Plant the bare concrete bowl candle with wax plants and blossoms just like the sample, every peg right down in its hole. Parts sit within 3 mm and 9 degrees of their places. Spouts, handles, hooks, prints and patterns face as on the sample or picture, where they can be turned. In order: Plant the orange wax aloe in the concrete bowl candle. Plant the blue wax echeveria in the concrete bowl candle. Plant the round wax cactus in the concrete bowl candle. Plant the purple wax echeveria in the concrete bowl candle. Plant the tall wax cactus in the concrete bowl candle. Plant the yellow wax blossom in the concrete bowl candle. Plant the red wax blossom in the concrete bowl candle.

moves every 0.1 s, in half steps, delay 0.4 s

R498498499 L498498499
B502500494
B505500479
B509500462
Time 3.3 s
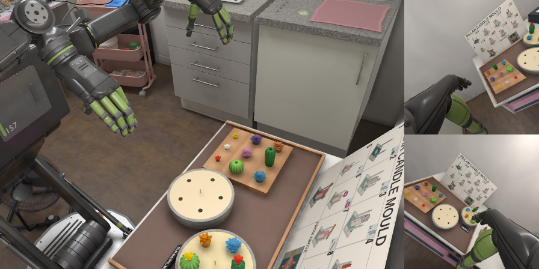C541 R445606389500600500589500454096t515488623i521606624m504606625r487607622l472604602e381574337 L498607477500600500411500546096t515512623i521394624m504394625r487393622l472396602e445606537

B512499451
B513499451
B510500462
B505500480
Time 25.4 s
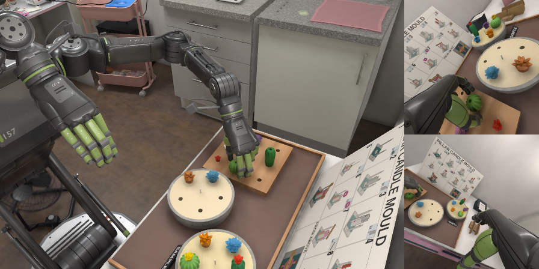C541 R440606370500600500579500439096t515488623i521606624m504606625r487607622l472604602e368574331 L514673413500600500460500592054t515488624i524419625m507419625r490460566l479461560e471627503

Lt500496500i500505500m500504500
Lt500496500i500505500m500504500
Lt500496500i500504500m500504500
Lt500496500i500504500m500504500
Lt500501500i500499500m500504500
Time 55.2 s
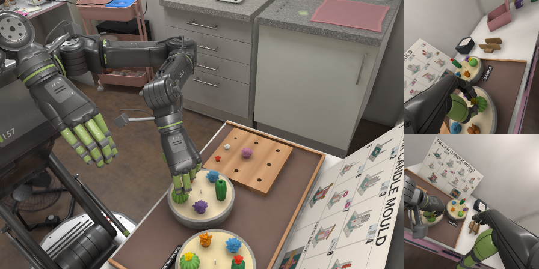C541 R440606370500600500579500439096t515488623i521606624m504606625r487607622l472604602e368574331 L477658385500600500460500592016t515469624i524437625m507438624r490458557l478459552e477622482

Lt500503501
Lr500500502l500500502
Li500499500r500500502
Lr500500502
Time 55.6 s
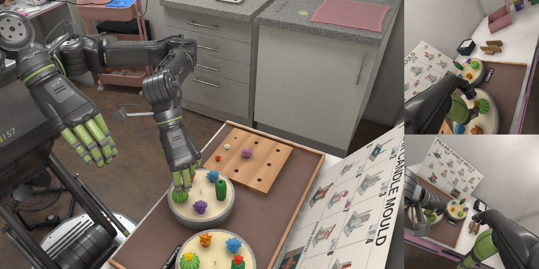C541 R440606370500600500579500439096t515488623i521606624m504606625r487607622l472604602e368574331 L477653383500600500460500592027t515474624i524432625m507432625r490459560l478460554e477620480

Lr500500502l501500502
L498498501r500500502
Lr500500502
Ll500500501
Lr500501501
Lr500501501
Ll501501501
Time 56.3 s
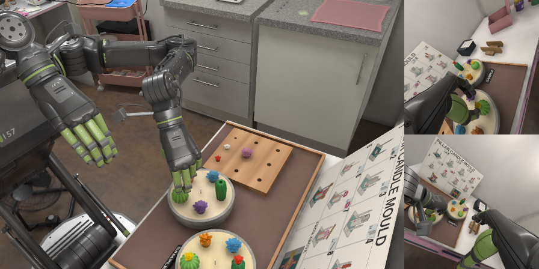C541 R440606370500600500579500439096t515488623i521606624m504606625r487607622l472604602e368574331 L477653383500600500460500592031t515476625i524430626m507431625r490459565l478460558e477620480

L499498494
L505498484
L508498476
L507500479
L502504486
L499506494
L498508501
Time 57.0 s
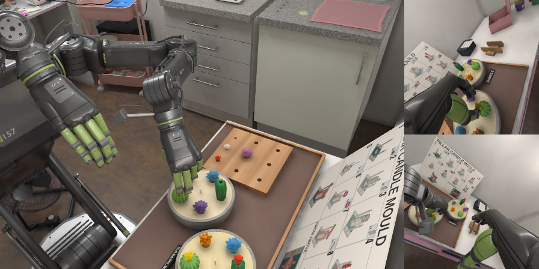C541 R440606370500600500579500439096t515488623i521606624m504606625r487607622l472604602e368574331 L479653380500600500461500592031t515476625i524430626m507431625r490460566l479461559e477621478

L498510501
L498512501
L498514501
L498510501t499501499
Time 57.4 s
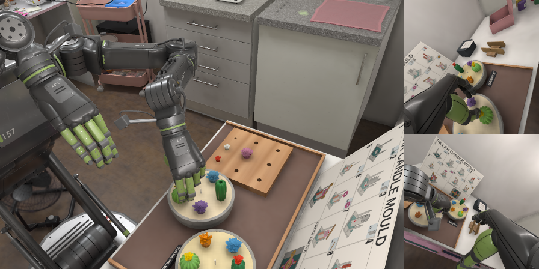C541 R440606370500600500579500439096t515488623i521606624m504606625r487607622l472604602e368574331 L479654378500600500460500592031t515476625i524430626m507431625r490460566l479461559e477621476

L498510501
hold
hold
hold
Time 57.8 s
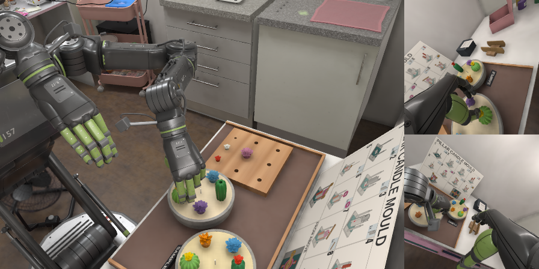C541 R440606370500600500579500439096t515488623i521606624m504606625r487607622l472604602e368574331 L479656378500600499461501592031t515476625i524430626m507431625r490460566l479461559e477622476

L498498501t500500501
L500488504
L507480519t500500501
L515480539
L527490567
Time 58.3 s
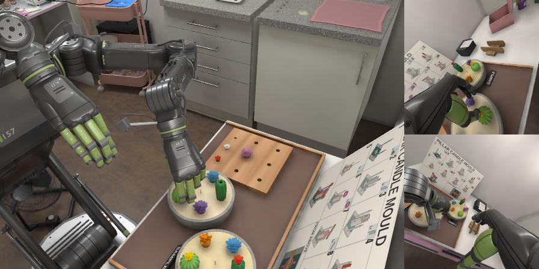C541 R440606370500600500579500439096t515488623i521606624m504606625r487607622l472604602e369574331 L479656378500600500460500592031t515477624i524430626m507431625r490460566l479461559e477622476

L540502587e488496587
L546512596e482494592
L546520596
L542528593
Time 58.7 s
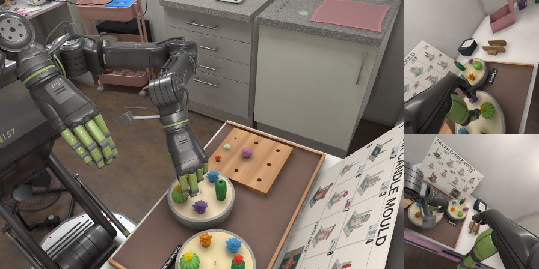C541 R440606370500600500579500439096t515488623i521606624m504606625r487607622l472604602e368574331 L482653384500600500461500592031t515477625i524430626m507431625r490460566l479461559e477621484

L541534589
L538544579
L532548569
L521542546
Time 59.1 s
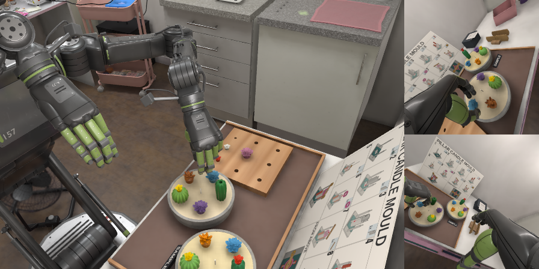C541 R440606370500600500579500439096t515488623i521606624m504606625r487607622l472604602e368574331 L493657405500600499460501592031t515477625i524430626m507431625r490460566l479461559e472621504

L510530524
L502516508
hold
hold
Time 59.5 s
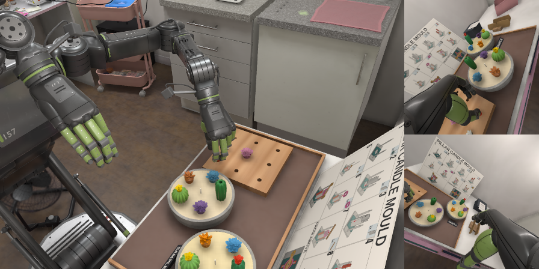C541 R440606370500600500579500439096t515488623i521606624m504606625r487607622l472604602e368574331 L501667422500600500461500592031t515477625i524430626m507431625r490460566l479461559e466622516

hold
hold
hold
L497506499
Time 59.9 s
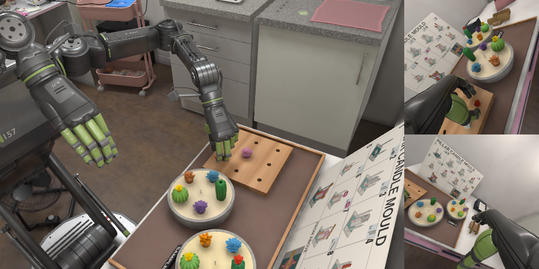C541 R440606370500600500579500439096t515488623i521606624m504606625r487607622l472604602e368574330 L502671424500600500461500592031t515477625i524430626m507431625r490460566l479461559e465623517

L497516499
L498520501
L498516501
L499510498
L497506499
hold
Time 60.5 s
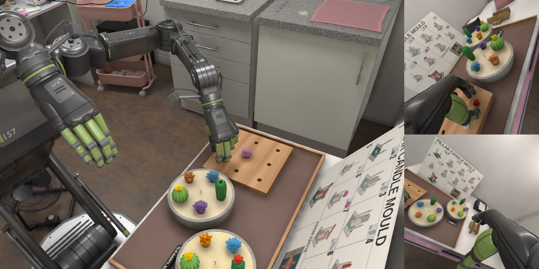C541 R440606370500600500579500439096t515488623i521606624m504606625r487607622l472604602e368574331 L502674424500600500461500592031t515477625i524430626m507431625r490460566l479461559e465624517

hold
hold
Lt500494500i500506500m500505500
hold
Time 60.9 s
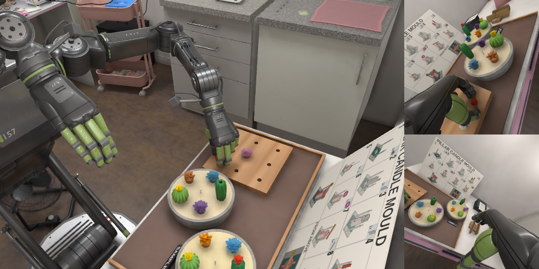C541 R440606370500600500579500439096t515488623i521606624m504606625r487607622l472604602e368574331 L502675424500600500461500592032t515477625i524430626m507431625r490460566l479461559e465624517

Lt500493500i500506500m500505500
Lt500496499i500501500m500501500
Lt501492498i500503499m500503499r500500499l500500499
Lt501490498i499504499m499504499r500500497l500500497
Lt501491498
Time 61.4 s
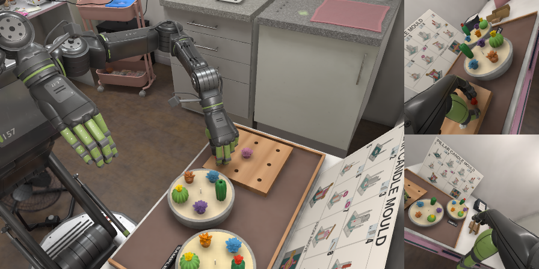C541 R440606370500600499579500439096t515488623i521606624m504606625r487607622l472604602e368574331 L502675424500600500461500592023t515474625i524436626m507436625r490460566l479461559e465624517

Lr500500497l501500497
L497496499i500503499r500500497l501499498
L497488499l501499498
L497480499m500502499r500500497l500500498
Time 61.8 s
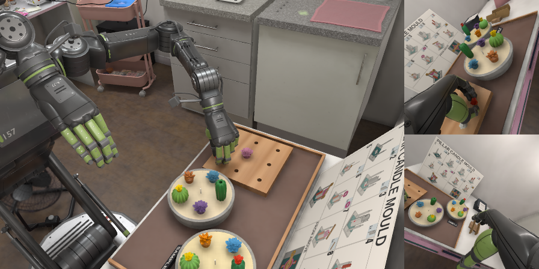C541 R440606370500600500579500439096t515488623i521606624m504606625r487607622l472604602e368574331 L502675424500600500461500592015t515468624i523438625m506439625r490460563l479461557e465624516

L497474499r500499497l500500498
L496468493l500499498
L497462481
L498454461
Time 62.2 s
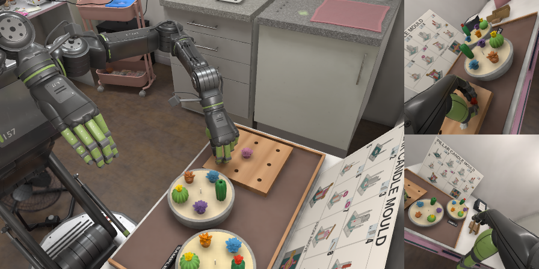C541 R440606370500600500579500439096t515488623i521606624m504606625r487607622l472604602e368574331 L502673424500600500461500592014t515468624i524439625m506439625r490460560l479460554e465624517

L499446440t500495499r500499499e529490447
L498442429
L498442425
L499446422
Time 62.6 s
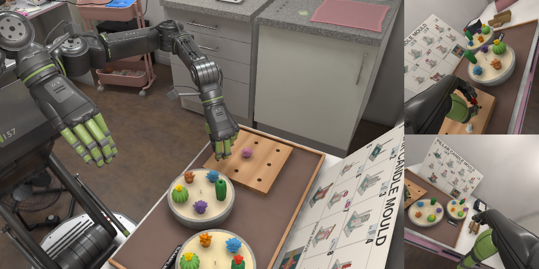C541 R440606370500600499579500439096t515488623i521606624m504606625r487607622l472604602e368574331 L502666419500600500461500592014t515468624i524439625m506439624r490459558l479459552e467623513

L498448420
L498456420
L498466425
L498476438
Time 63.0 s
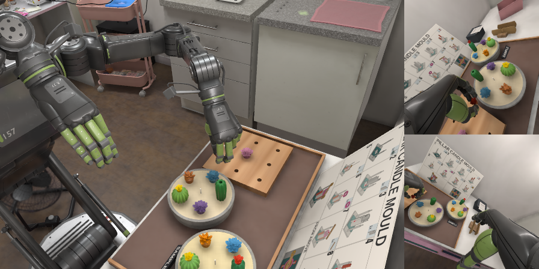C541 R440606370500600500579500439096t515488623i521606624m504606625r487607622l472604602e368574330 L502654403500600500460500592014t515468624i524439625m506439624r490459558l479459552e474620497

L497486459
L497494477
hold
hold
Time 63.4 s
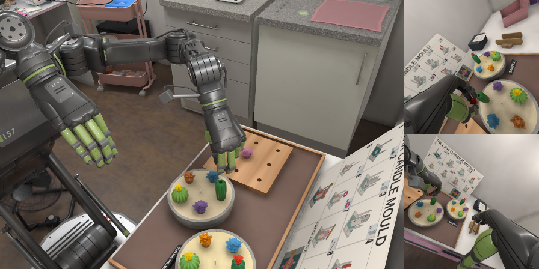C541 R440606370500600500579500439096t515488623i521606624m504606625r487607622l472604602e368574331 L502647387500600500461500592014t515468624i524439625m506439624r490459558l479459552e477618481

hold
hold
L496508502
L496516502
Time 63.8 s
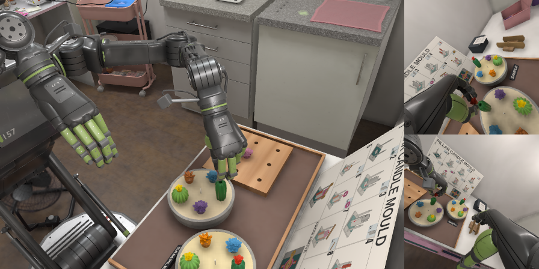C541 R440606370500600500579500439096t515488623i521606624m504606625r487607622l472604602e368574331 L502646384500600500460500592014t515468624i524439625m506439624r490459558l479459552e478617478

L496518502
L497514499
L497508499
L497504499
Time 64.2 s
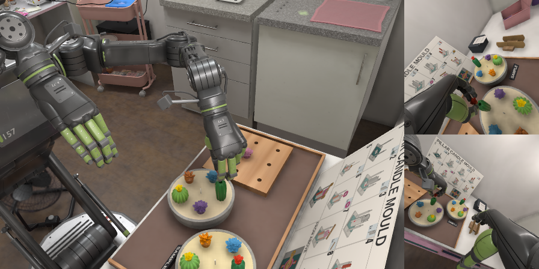C541 R440606370500600500579500439096t515488623i521606624m504606625r487607622l472604602e368574331 L502649384500600500460500592014t515468624i524439625m506439624r490459558l479459552e478618479

L497502499
hold
L496500500
hold
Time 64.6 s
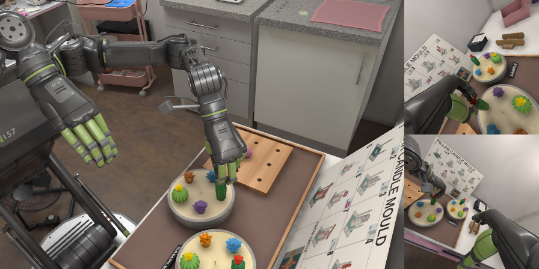C541 R440606370500600500579500439096t515488623i521606624m504606625r487607622l472604602e368574331 L503651384500600500460500592014t515468624i524439625m506439624r490459558l479459552e477620479

hold
Li499504499r499499500
Lt501496499i499503499r500499500
L497496499t500499500i500501500m500501500
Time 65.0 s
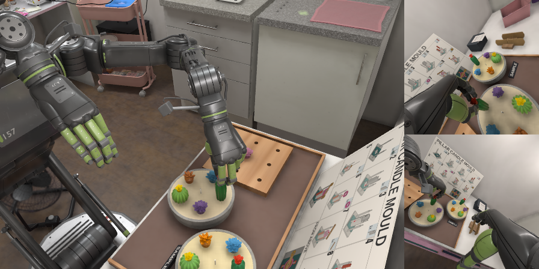C541 R440606370500600500579500439096t515488623i521606624m504606625r487607622l472604602e368574331 L502651384500600500460500592014t515468624i524439625m506439624r490459558l479459552e477620479

L497492499t500501500i500499500m500499500r500501500
L497484499t500503500i500497500m500496500r500501500
L497476499t500505500i500495500m500494500e501486497
L498474496t500506500i500493500m500493500r500501502l500501503e501484493
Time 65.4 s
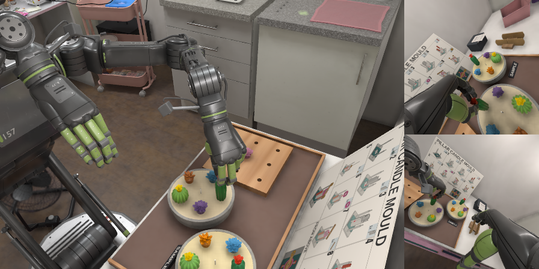C541 R440606370500600500579500439096t515488623i521606624m504606625r487607622l472604602e368574331 L502651384500600500460500592014t515468624i523439625m506439624r490458558l479459552e477620479

L501480493t500505500r500502503l500501504e502488486
L499488494r500501506l500501503
L496496497m501499500
Lm501499501l500500502
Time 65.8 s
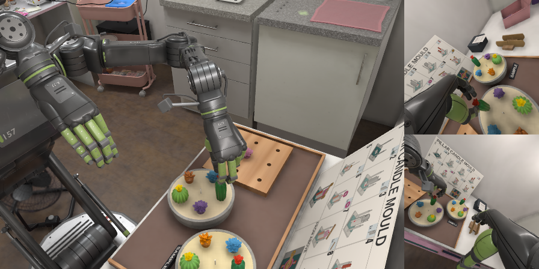C541 R440606370500600500579500439096t515488623i521606624m504606625r487607622l472604602e368574331 L503647384500600500460500592027t515474624i524432625m506432624r490459559l479460554e478618479

Lr500500502
L499498498r500500502
L503498487l500500502
L506498477
